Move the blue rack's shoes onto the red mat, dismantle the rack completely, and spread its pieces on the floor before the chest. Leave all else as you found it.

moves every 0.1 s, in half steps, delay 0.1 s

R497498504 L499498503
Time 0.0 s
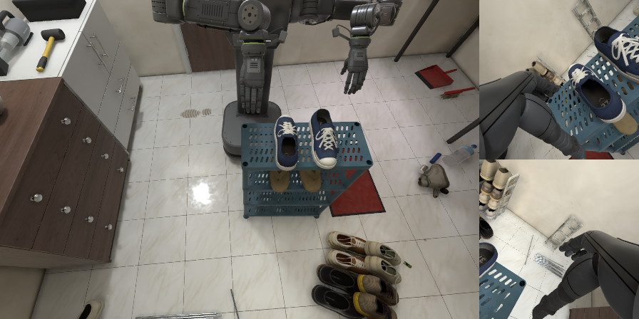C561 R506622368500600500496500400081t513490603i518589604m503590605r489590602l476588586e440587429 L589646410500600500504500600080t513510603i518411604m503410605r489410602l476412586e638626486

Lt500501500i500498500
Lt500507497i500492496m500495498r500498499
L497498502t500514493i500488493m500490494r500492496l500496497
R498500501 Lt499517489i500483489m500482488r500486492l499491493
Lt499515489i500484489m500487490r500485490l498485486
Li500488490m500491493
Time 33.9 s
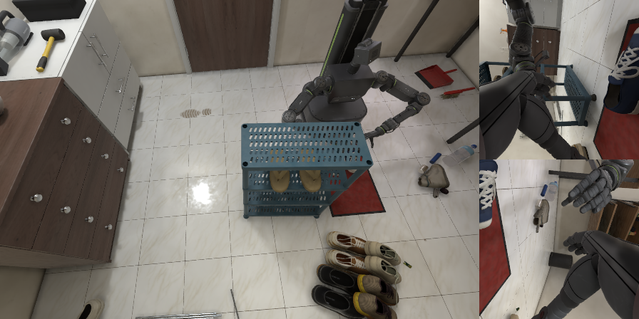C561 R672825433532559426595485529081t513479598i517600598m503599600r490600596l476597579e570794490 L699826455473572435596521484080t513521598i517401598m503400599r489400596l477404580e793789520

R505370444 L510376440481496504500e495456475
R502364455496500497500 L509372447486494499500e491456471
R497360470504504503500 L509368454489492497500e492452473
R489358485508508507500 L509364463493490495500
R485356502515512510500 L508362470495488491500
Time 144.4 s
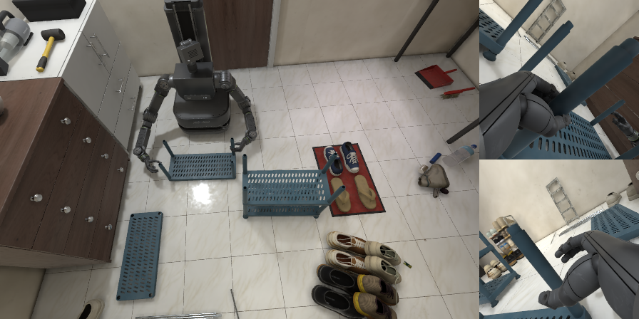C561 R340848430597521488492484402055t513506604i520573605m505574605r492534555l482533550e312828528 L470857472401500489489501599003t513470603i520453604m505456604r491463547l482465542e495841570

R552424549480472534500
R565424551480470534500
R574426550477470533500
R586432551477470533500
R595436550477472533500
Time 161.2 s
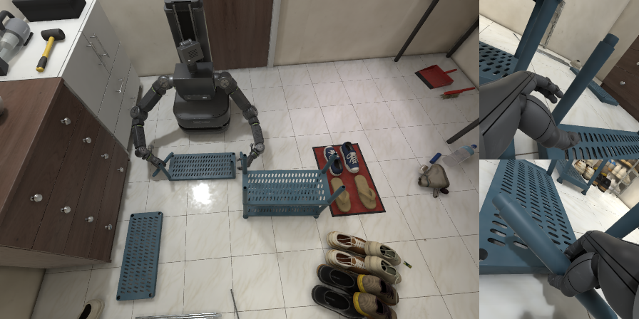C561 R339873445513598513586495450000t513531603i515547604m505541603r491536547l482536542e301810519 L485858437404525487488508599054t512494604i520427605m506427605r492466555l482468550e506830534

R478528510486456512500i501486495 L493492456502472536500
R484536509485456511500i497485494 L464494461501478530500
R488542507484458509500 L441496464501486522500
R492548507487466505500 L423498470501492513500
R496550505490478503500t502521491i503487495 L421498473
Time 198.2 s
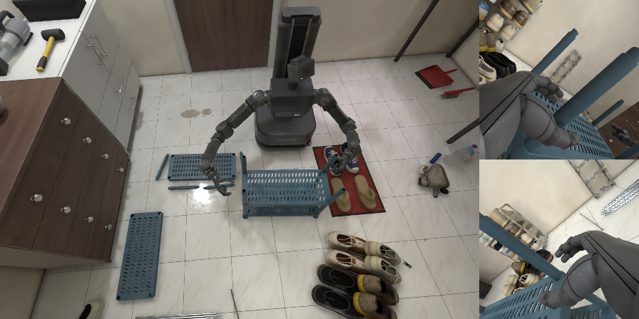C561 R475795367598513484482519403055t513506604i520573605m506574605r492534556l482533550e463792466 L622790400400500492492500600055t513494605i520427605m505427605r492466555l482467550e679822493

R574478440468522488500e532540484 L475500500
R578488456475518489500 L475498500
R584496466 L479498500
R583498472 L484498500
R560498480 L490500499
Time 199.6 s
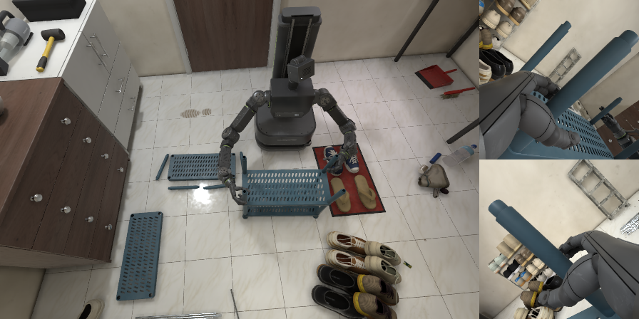C561 R498790350595500468468500405055t513506604i520573605m506574605r492534556l482533550e472800460 L615790400400500492492500600055t513494605i520427605m505427605r492466555l482467550e678822491

Rr499500500
hold
R501498502
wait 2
R501498497r501500500 L498498501
R499498494 L496498500
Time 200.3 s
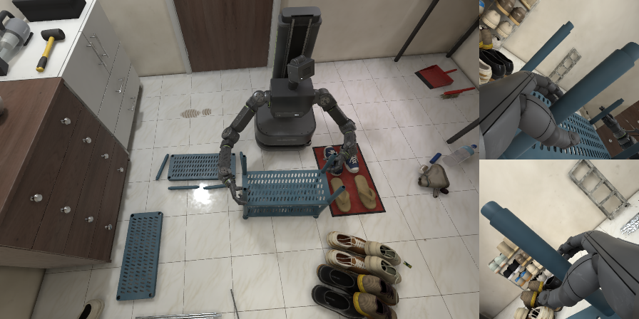C561 R498790351595500468469500405055t513506604i520573605m506574605r491534555l482533550e472800460 L616790400400500492492500600055t513494605i520427605m505427605r492466555l482467550e678822491

L496498500500498500500
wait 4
Rr500500501
hold
R498498501
hold
hold
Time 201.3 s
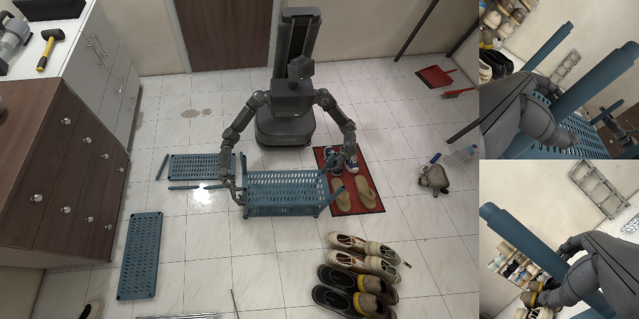C561 R498790350595500469469500405055t513506604i520573605m506574605r492534556l482533550e473800459 L615790400400500491491500600055t513494605i520427605m505427605r492466555l482467550e679822491

R500498500
Rr500500499
hold
Rt500504500i500496500m499497500 Lt500498500i500504500m500503500
Rt500506500i500494500m499495500 Lt500496500i500506500m500505500
Li500506500
Rt500505500i500495500m500495500 Lt500496500i500506500m500505500
Rt500504500i500495500m500495500 Lt500496500i500505500m500505500
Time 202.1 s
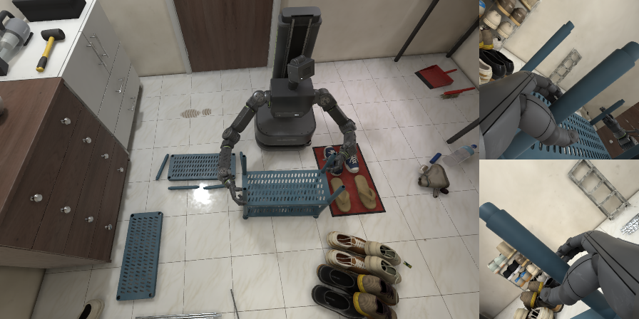C561 R498790349595500469469500405045t513511604i520568605m505569605r492534555l482533550e473800459 L615790400400500491491500600047t513491605i520432605m505431605r492466555l482467550e679822491

Rt500504500i500495500m500495500 Lt500496500i500505500m500505500
Rt500504500i500495500m500495500 Lt500496500i500505500m500505500
Rt500504500i500495500m500495500 Lt500496500i500504500m500505500
Ri500496500m500495500 Lt500496500i500504500m500505500
Rt500504500i500496500m500495500 Lt500495500i500504500m500505500
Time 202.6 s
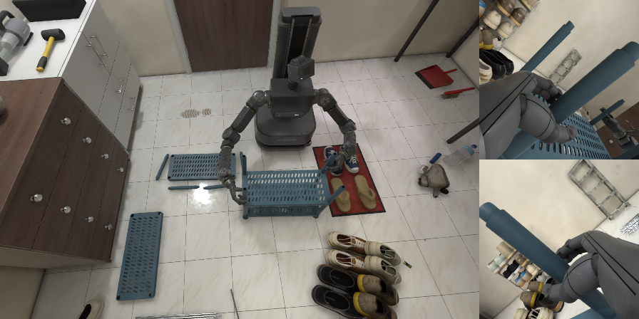C561 R498790349595500469469500405032t513517604i520560605m505562605r492534555l482533550e473800459 L615790400400500491491500600034t513486605i520440605m505439605r492466555l482467550e679822491

Ri500496500m500495500 Lt500495500i500504500m500505500
Rt499504500i500496500m500495500 Lt500495500i500504500m500505500
Rt499504500i500496500m500495500 Lt500495500i500504500m500505500
Rt500504500i500496500m500495500 Lt500495500i500504500m500505500
Rt500504500i500496500m500495500 Lt500495500i500504500m500505500
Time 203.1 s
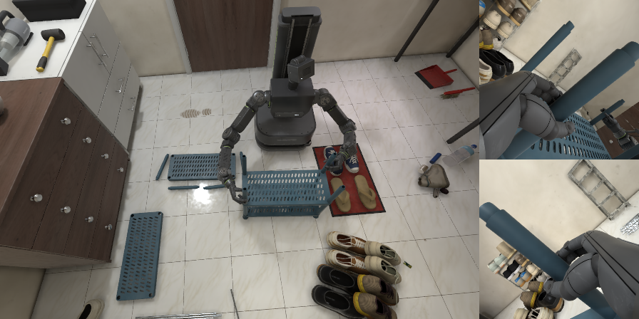C561 R498790349595500469469500405020t512521604i520555605m505554605r492534555l482533550e473800459 L615790400400500491491500600021t513479605i520445605m505446605r492466555l482467550e679822491

Rt500504500i500496500m500495500 Lt500495500i500504500m500505500
Rt500504500i500495500m500495500 Lt499495500i500504500m500505500
Rt500504500i500495500m500495500 Li500504500m500505500
Rt500499500i499500500m500495500 Lt500500499i499500500m500505500
Rt501508498i499496499m500497498 Lm500506500
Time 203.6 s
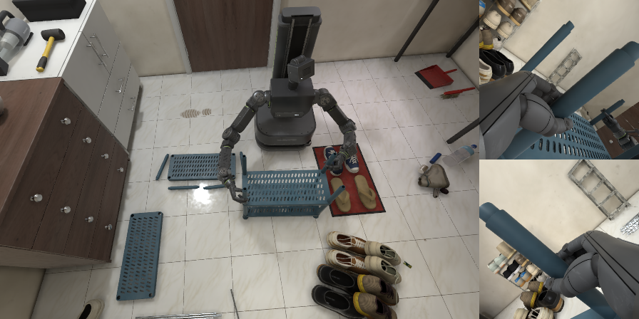C561 R498790349595500468468500405012t513525605i520550606m505548606r492534555l482533550e473800459 L615790400400500491491500600011t513475605i521450606m505452606r492466555l482467550e679822491

Rt502523491i498489495m500491494r500500498l500500498 Lt501491498i499504499m500503498
Rt504535483i497483492m499486491 Lt502476492i498511496m500509494r500500498l500500498
Rt505535481i497483492m499485491r500500498l501500498 Lt504464484i497517493m499514490
Rr500500498l501501498 Lt504463480i497519491m498517489r500500498l501500498
R497496502r500500498 L501496502t504466481r500500498l501499498
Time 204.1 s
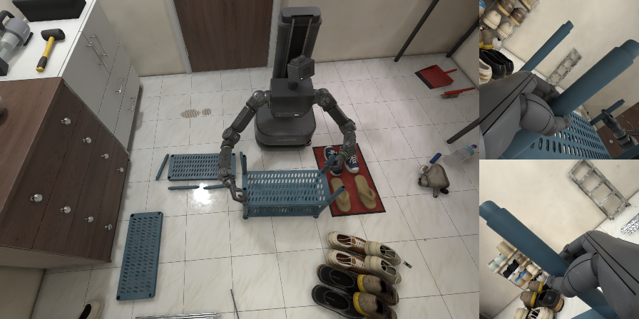C561 R498790349595500469469500405004t513529603i518547604m505545604r492535552l482533548e473800459 L615790400400500491491500600005t513470604i518451605m506455605r492466553l482467548e679822491

R497484502r500500498l500500498 L503484501r500500498
R497468502r500500498l500500498 L503470501i500518492m498516490r500500498l500500498
R497450502 L504452503t505468482r500500498l500500498
R501442502t504532483r500501498l500500498 L509444504
R526440513 L535442513r500500498l500500498
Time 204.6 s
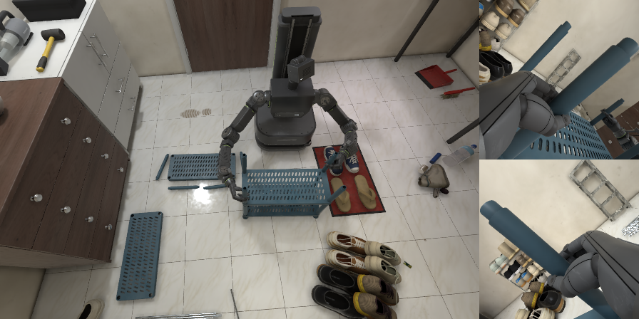C561 R499785350595500469469500405004t513529603i518547604m504544604r492536550l482534545e472798459 L614786400400501491491500600003t513469603i519452604m505456604r492465550l482466545e680820490

R553446525e470482519 L564446524
R579454538e463484528 L592454533498502501500
R588464542r499500498l500501499e465478527 L598464537t503469483r500499498l500499499
R564478533 L576476529
R532488521 L544486517
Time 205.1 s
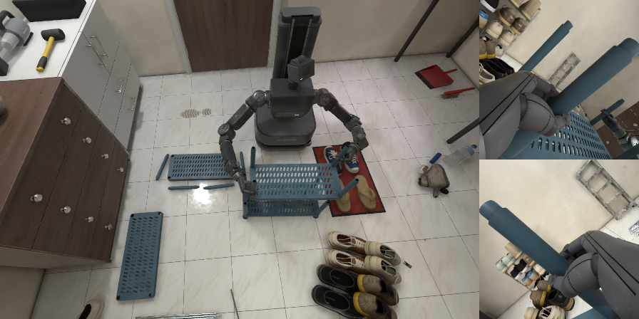C561 R511777354595500468468500405003t512530603i518547604m504544604r492537548l482534544e466794463 L627777404400500492492500600003t513469603i519452604m505456604r492464549l482466544e685815494

hold
hold
hold
R496494500
hold
B497496500
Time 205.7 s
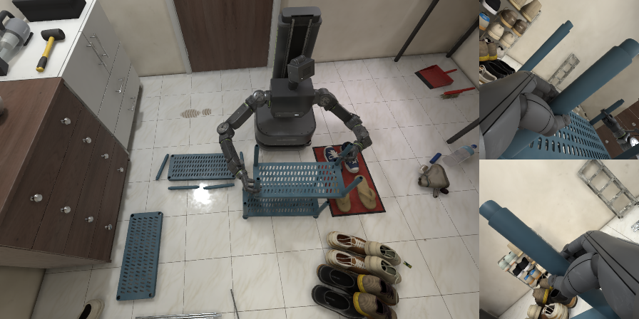C561 R515776357595500468468500405003t512530603i518547604m504544604r491537547l482535543e465793464 L631776406400500492492500600003t513469603i519452604m505456604r492463548l482465543e686815496

B493491500
B490486500
R494496501 B487483500
B484478500
B481474500
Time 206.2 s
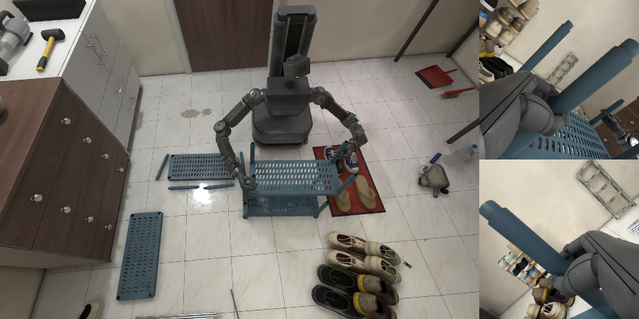C561 R510776361595500469469500405003t512530603i518547604m504544604r491537547l482535543e459793468 L626776410400500492492500600003t513469603i519452604m505456604r492463548l482465543e681815500

B478470501
B476466501
B473462500
B470459500
B467456500
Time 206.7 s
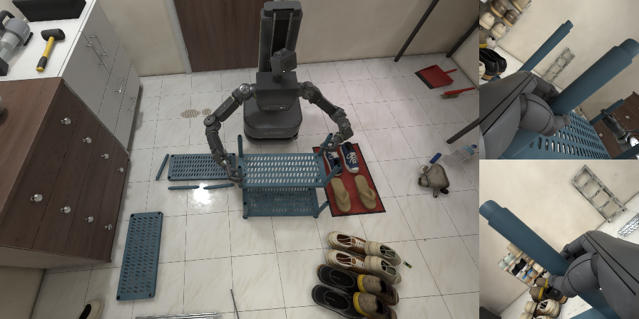C561 R490776375595500469469500405003t512530603i518547604m504544604r491537547l482535543e442793480 L606776424400500492492500600003t513469603i519452604m505456604r492463548l482465543e663815513

B466454500
B464451501
B462448501
B460446500
B459444500
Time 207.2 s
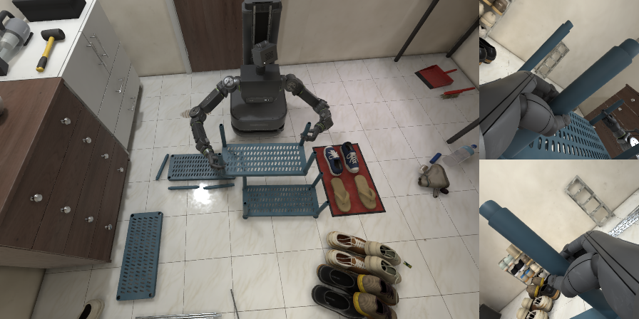C561 R463776394595500469469500405003t512530603i518547604m504544604r491537547l482535543e415793499 L579776444400500492492500600003t513469603i519452604m505456604r492463548l482465543e637815532

B459443501
B458442501
B457442501
Rt504531483m500488493 B457441500
B457441500
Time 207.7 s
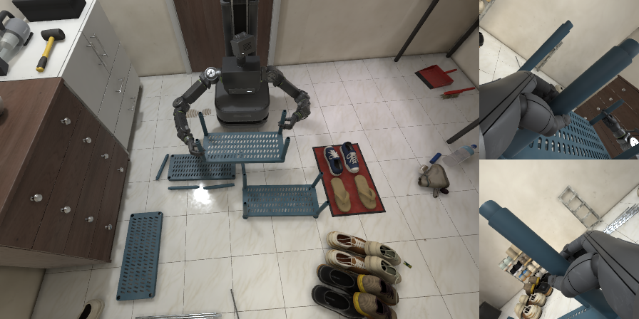C561 R432776417595500469469500405003t512530603i518547604m504544604r491537547l482535543e384793521 L547776467400500492492500600003t513469603i519452604m505456604r492463548l482465543e605815555

B457441501
B458442501
B458444500
B459445500
B461446501
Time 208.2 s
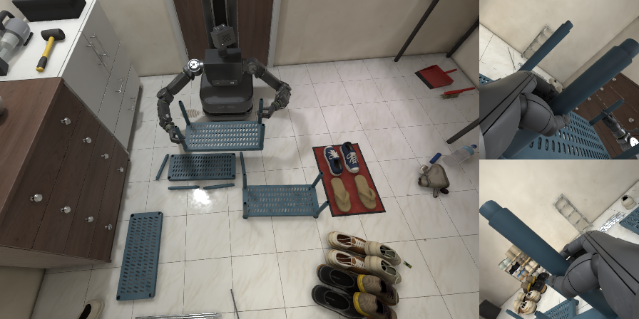C561 R403776438595500469469500405003t511530603i518547604m503544604r491537547l482535543e351793544 L518776488400500491491500600003t513469603i519452604m505456604r492463548l482465543e572815578

B463448501
B464451500
B466454500
Lt502469484l500500499 B468457500
B470459501
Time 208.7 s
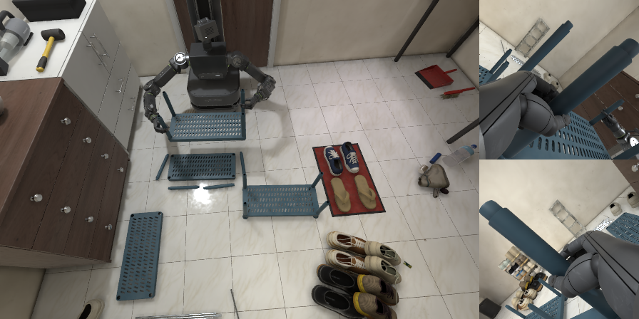C561 R372776459595500469469500405003t511530603i518547604m503544604r491537547l482535543e323793564 L488776510400500491491500600003t513469603i519452604m505456604r492463548l482465543e544815599

Rt504531483m501489494 B473463501
B476467500
B478471500
B481474500
B485478500
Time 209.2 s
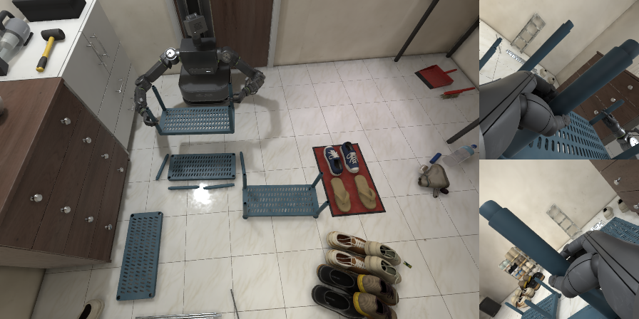C561 R355776472595500470470500405003t511530603i518547604m503544604r491537547l482535543e303793578 L470776522400500491491500600003t512469603i519452604m505456604r492463548l482465542e524815613

B488483500
B491488500
B494492500
hold
hold
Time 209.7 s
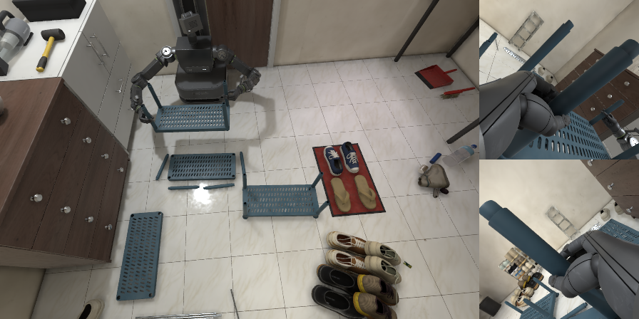C561 R346776478595500470470500405003t511530603i518547604m503544604r491537547l482535543e294793584 L461776528400500491491500600003t512469603i519452604m505456604r492463548l482465542e515815619

hold
hold
R501540513 L501542513
R501584527 L501586527
R502618536 L503618537
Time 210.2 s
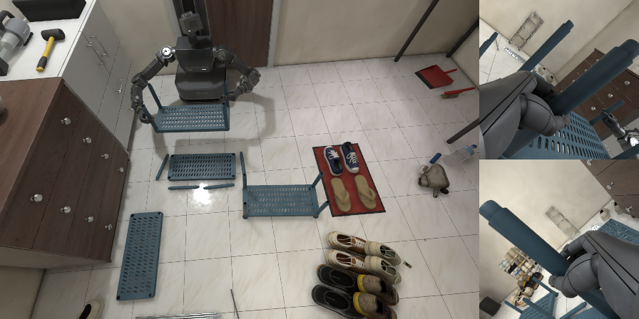C561 R346779479595500469469500405003t511530603i518547604m503544604r491537547l482535543e294793585 L461779529400500491491500600003t512469603i519452604m505456604r492463548l482465542e515815620

R502626540 L505624541
R502628540 L503626542
R500628541 L503628542
R501628543 L504628544
R501628543e537584550 L504628544
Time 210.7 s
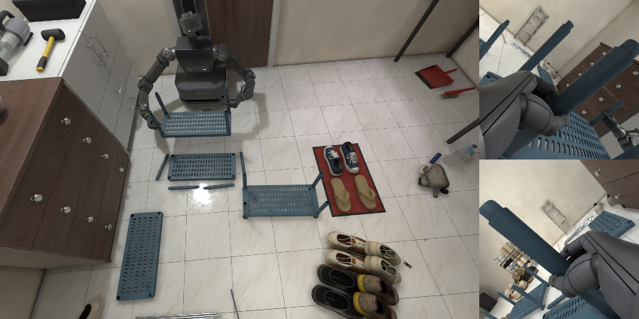C561 R347806487595500469469500405003t511530603i518547604m503544604r491537547l482535543e296811594 L462806537400500491491500600003t512469603i519452604m505456604r492463548l482465542e505829635

R501630543e544580549 L504628544
R501630543e550576545 L506626543
R500630541e557572541 L505628541t503469484i497519491m499515491
R501630538e561564535 L504628539
R500628532t503530484m501489493 L504626532
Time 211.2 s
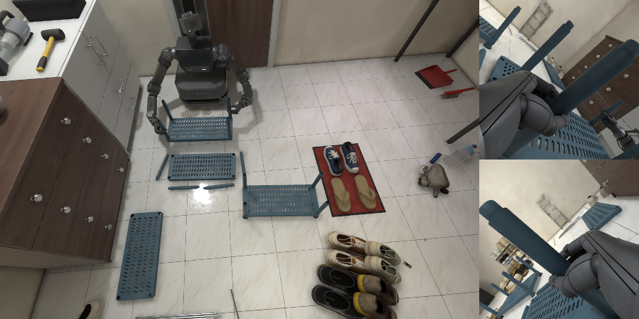C561 R347834496595500470470500405003t511530603i518547604m503544604r491537547l482535543e305828604 L463834546400500491491500600003t512469603i519452604m505456604r492463548l482465542e492838646

R499620523 L503618526e476512507
R499598514 L504596516e494504497
R498572508 L502570508e501500493
R499540503 L504538503
L503516501
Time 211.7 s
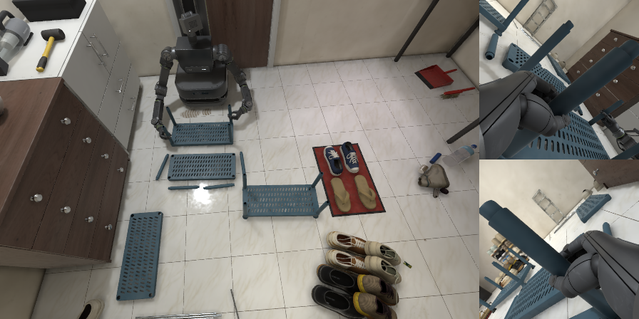C561 R348856500595500470470500405003t511530603i518547604m504544604r491537547l482535543e317837606 L463856550400500491491501600003t512469603i519452604m505456604r492463547l482465542e487841648

hold
L502502499502500499500
hold
hold
Rt501517494i499492497m500494497
Rt499500500i500499500m500499500
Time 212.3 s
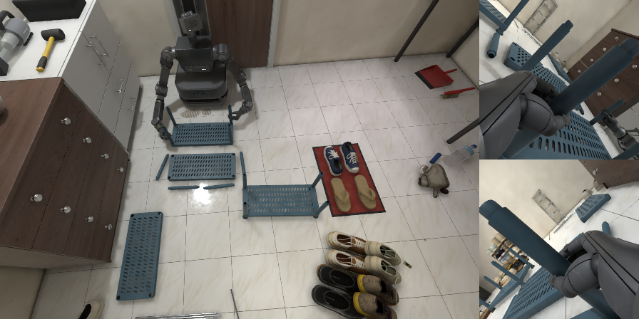C561 R348856500595500470470500405003t511530603i518547604m504544604r491537547l482535543e318837606 L463857550400500491491500600002t513469603i519452604m505456604r492463547l482465542e487841647

Rt500499500i500501500m500501500
Rt500499500i500501500m500502500
R498502501t499499499i500501499m500502499
Rt499498500i500502500m500503500
Rt500491500i500510500m500513500r500499503l500499503
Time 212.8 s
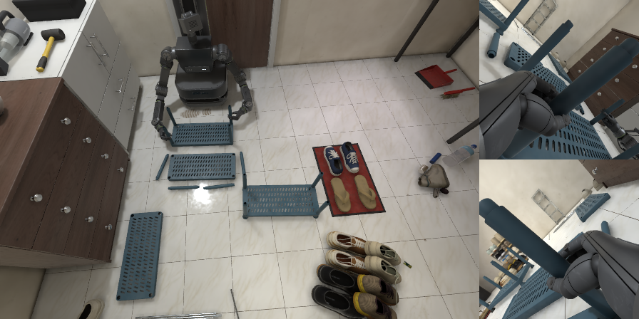C561 R348857500595500469469500405009t512527603i518550604m504547604r491537547l482535543e319837605 L463857550400500491491500600002t513469603i519452604m505456604r492463547l482465542e487841647

Rt501483501i501518501m501520500
Rt501481501i501520501m501524500r501498505l501499505
Ri501515501m501517501r500499502
Rr501498503l500500503 Lt502470484m499514491
Rm501502500r500498503
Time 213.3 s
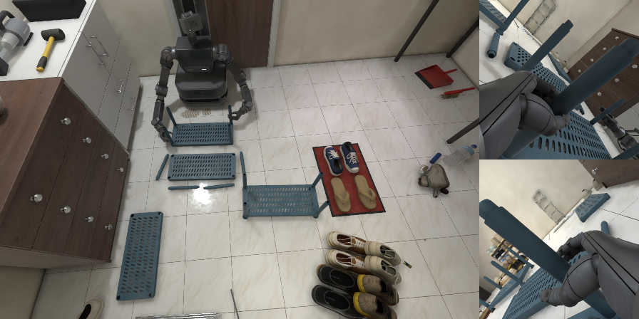C561 R347857500595500469469500405049t512508604i519570605m504571605r492535551l482533547e318837605 L463857550400500491491500600002t513469603i519452604m505456604r492463547l482465542e487841647

Rm501500500
Rr500500502l501500501
Rr500501502l501499501
Rr500501502
Rr500501503
hold
R497498502
R489498504
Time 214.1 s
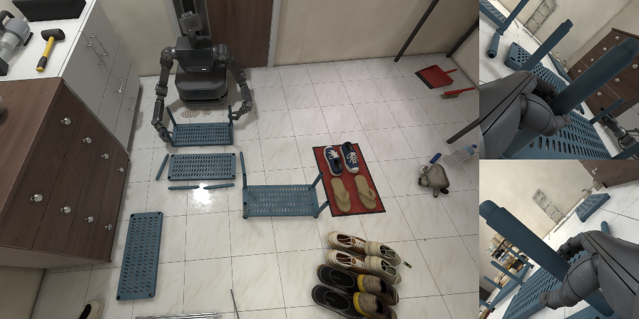C561 R347857500595500469469500405055t512506604i520573606m505573605r492534556l482533550e318837605 L463857550400501491491500600002t513469603i519452604m506456604r492463547l482465542e487841647

R465500511
R434500521r500500499
R418486530497496506500 Lt501470485
R424462536489490518500
R446436539482486529500r500500499
